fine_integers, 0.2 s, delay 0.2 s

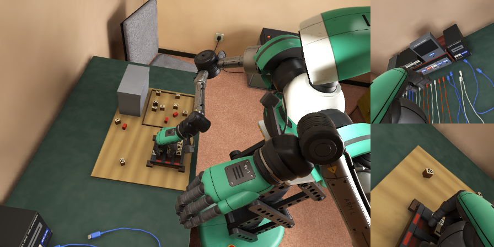R 450 -88 50, 0 0 -100, 96 -30 0, 15, tips 15 26 124, 15 68 126, 7 43 74, -10 40 66, -22 39 59. L 437 301 450, 0 0 -100, -100 0 0, 96, tips 15 12 123, 21 -106 124, 4 -106 125, -13 -107 122, -28 -104 102. Base. Camera 583 498 902, -21 -64 -74, -98 18 12
45035,-8761,4951,25284,18646,15,1475,1513,2568,12444,1499,6788,12580,652,4299,7350,-1029,4017,6600,-2183,3913,5924,43744,30091,44967,22220,-22188,-14,9600,1505,1199,12309,2107,-10568,12423,399,-10622,12529,-1252,-10688,12155,-2813,-10440,10220,0,0,0

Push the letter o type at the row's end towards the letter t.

45008,-8810,5091,25288,18636,-13,1625,1527,2371,12445,1499,6987,12580,646,4312,7379,-1035,4007,6596,-2167,3888,5946,43764,30137,44946,22222,-22188,-18,9600,1505,1199,12309,2107,-10568,12423,399,-10622,12529,-1252,-10688,12155,-2813,-10440,10220,15,5,1
